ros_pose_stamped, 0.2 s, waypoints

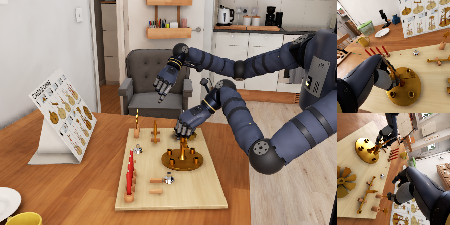R 626 -237 186, 43 3 -90, 9 99 8, 19, tips 15 23 124, 16 70 125, 7 43 75, -10 40 66, -21 39 59. L 540 -37 112, 19 -22 -96, -88 -46 -7, 11, tips 15 -28 124, 15 -65 126, 7 -44 74, -10 -40 66, -21 -39 60. Base. Camera 582 1019 592, 1 -94 -35, -100 -1 1
right_pose: {position: {x: 0.6264, y: -0.2368, z: 0.1856}, orientation: {x: 0.052, y: 0.974, z: 0.028, w: 0.219}}
right_gripper: {position: 0.0185}
right_thumb: {thumb_x: 0.0151, thumb_y: 0.0233, thumb_z: 0.1243}
right_index: {index_x: 0.0155, index_y: 0.0704, index_z: 0.1251}
right_middle: {middle_x: 0.0065, middle_y: 0.0432, middle_z: 0.0747}
right_ring: {ring_x: -0.0096, ring_y: 0.0402, ring_z: 0.0656}
right_little: {little_x: -0.0209, little_y: 0.0390, little_z: 0.0592}
left_pose: {position: {x: 0.5398, y: -0.0367, z: 0.1124}, orientation: {x: 0.843, y: -0.517, z: 0.142, w: 0.046}}
left_gripper: {position: 0.0111}
left_thumb: {thumb_x: 0.0152, thumb_y: -0.0281, thumb_z: 0.1245}
left_index: {index_x: 0.0151, index_y: -0.0647, index_z: 0.1259}
left_middle: {middle_x: 0.0066, middle_y: -0.0438, middle_z: 0.0739}
left_ring: {ring_x: -0.0096, ring_y: -0.0402, ring_z: 0.0658}
left_little: {little_x: -0.0213, little_y: -0.0391, little_z: 0.0595}
base: {forward: 0.0000, left: 0.0000, turn_left: 0.000}

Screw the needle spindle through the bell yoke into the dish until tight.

right_pose: {position: {x: 0.6264, y: -0.2355, z: 0.1851}, orientation: {x: 0.051, y: 0.974, z: 0.028, w: 0.219}}
right_gripper: {position: 0.0187}
right_thumb: {thumb_x: 0.0153, thumb_y: 0.0230, thumb_z: 0.1243}
right_index: {index_x: 0.0155, index_y: 0.0705, index_z: 0.1251}
right_middle: {middle_x: 0.0064, middle_y: 0.0433, middle_z: 0.0746}
right_ring: {ring_x: -0.0097, ring_y: 0.0403, ring_z: 0.0655}
right_little: {little_x: -0.0206, little_y: 0.0391, little_z: 0.0591}
left_pose: {position: {x: 0.5391, y: -0.0360, z: 0.1107}, orientation: {x: 0.865, y: -0.480, z: 0.140, w: 0.035}}
left_gripper: {position: 0.0000}
left_thumb: {thumb_x: 0.0152, thumb_y: -0.0300, thumb_z: 0.1244}
left_index: {index_x: 0.0151, index_y: -0.0624, index_z: 0.1257}
left_middle: {middle_x: 0.0066, middle_y: -0.0439, middle_z: 0.0741}
left_ring: {ring_x: -0.0104, ring_y: -0.0405, ring_z: 0.0651}
left_little: {little_x: -0.0207, little_y: -0.0392, little_z: 0.0591}
base: {forward: 0.0001, left: 0.0000, turn_left: 0.001}
